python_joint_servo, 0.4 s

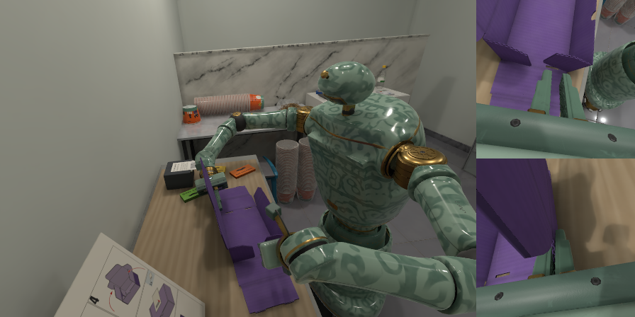R joints 107 39 -102 84 -35 46 -84, 631 -48 51, 7 91 -42, 98 -14 -14, 3. L joints 100 57 -72 90 -83 99 -96, 562 216 104, -12 -71 -70, -99 16 1, 13. Torso joints 144. Base. Camera 768 559 567, -30 -83 -47, -92 38 -6
right.servo_j([1.876, 0.676, -1.786, 1.462, -0.604, 0.805, -1.469])
right.gripper.move(0.003)
left.servo_j([1.750, 0.989, -1.251, 1.565, -1.455, 1.728, -1.677])
left.gripper.move(0.013)
torso.move(0.144)
base.move(0.000, 0.000, 0.000)

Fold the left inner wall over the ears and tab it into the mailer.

right.servo_j([1.872, 0.677, -1.784, 1.464, -0.603, 0.800, -1.472])
right.gripper.move(0.000)
left.servo_j([1.794, 0.936, -1.359, 1.118, -1.541, 1.988, -2.152])
left.gripper.move(0.030)
